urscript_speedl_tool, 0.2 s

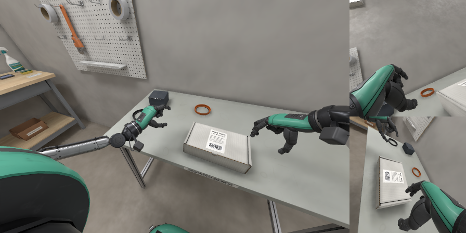R 311 334 254, 0 100 1, -48 -1 88, 72, tips 13 3 123, 25 91 127, 5 89 126, -10 40 66, -21 39 60. L -48 341 409, 67 53 52, -24 82 -52, 39, tips 15 -9 124, 15 -84 126, 7 -43 74, -10 -40 66, -22 -39 60. Base. Camera 1357, -2 64 77, 100 3 0

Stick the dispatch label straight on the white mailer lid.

speedl(in_tool([-0.042, -0.046, -0.025, 0.03, 0.02, 0.15]), a=5) # right
rq_move(64) # right
set_thumb([0.002, -0.002, 0.005]) # right
set_index([-0.005, -0.016, 0.001]) # right
set_middle([0.000, 0.000, 0.000]) # right
set_ring([0.000, 0.000, 0.000]) # right
set_little([0.000, 0.000, 0.000]) # right
speedl(in_tool([0.000, 0.000, 0.000, 0.00, 0.00, 0.00]), a=5) # left
rq_move(151) # left
set_thumb([0.000, 0.000, 0.000]) # left
set_index([0.000, 0.000, 0.000]) # left
set_middle([0.000, 0.000, 0.000]) # left
set_ring([0.000, 0.000, 0.000]) # left
set_little([0.000, 0.000, 0.000]) # left
set_base([0.000, 0.000, 0.00])
